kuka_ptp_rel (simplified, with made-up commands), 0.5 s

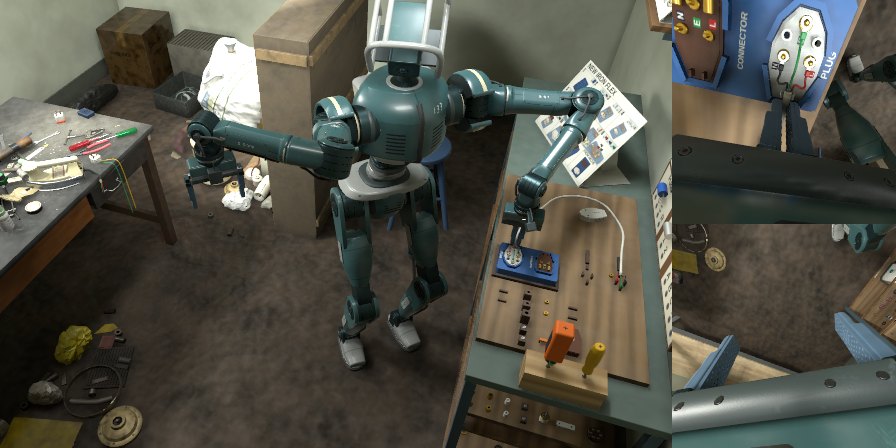R joints 113 13 70 107 65 97 54, 164 -571 345, 0 0 -100, 0 100 0, 110. L joints 99 61 -124 124 -102 66 26, 353 253 72, 1 0 -100, -63 -77 -1, 7. Torso joints 433. Base. Camera 1252 -659 1253, -68 25 -69, 35 94 0

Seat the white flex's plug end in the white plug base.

L: PTP_REL {A1 -0.03, A2 0.05, A3 0.05, A4 0.03, A5 -0.10, A6 -0.02, A7 0.01}
L: GRIP(19.8)
